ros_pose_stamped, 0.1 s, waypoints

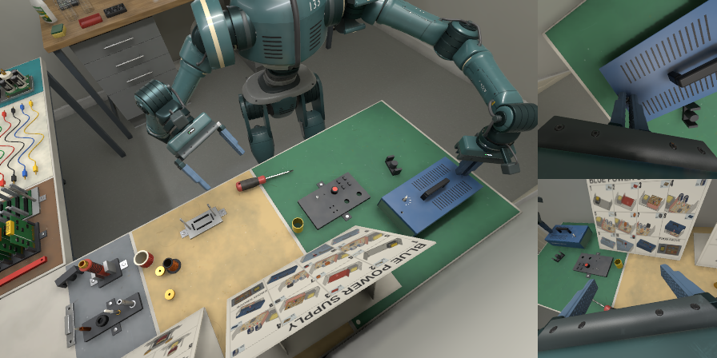R 432 -295 257, 63 43 -64, 57 -82 1, 110. L 570 352 76, 2 -1 -100, -50 -87 0, 8. Base. Camera 800 -250 747, -52 8 -85, 31 95 -9
right_pose: {position: {x: 0.4324, y: -0.2946, z: 0.2570}, orientation: {x: -0.864, y: -0.274, z: -0.404, w: 0.122}}
right_gripper: {position: 0.1100}
left_pose: {position: {x: 0.5696, y: 0.3523, z: 0.0763}, orientation: {x: 0.966, y: -0.259, z: 0.009, w: 0.004}}
left_gripper: {position: 0.0076}
base: {forward: 0.0000, left: 0.0000, turn_left: 0.000}

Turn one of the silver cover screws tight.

right_pose: {position: {x: 0.4320, y: -0.2943, z: 0.2573}, orientation: {x: -0.863, y: -0.275, z: -0.406, w: 0.123}}
left_pose: {position: {x: 0.5685, y: 0.3545, z: 0.0764}, orientation: {x: 0.913, y: -0.408, z: 0.007, w: 0.001}}
left_gripper: {position: 0.0000}
base: {forward: 0.0002, left: 0.0004, turn_left: 0.001}
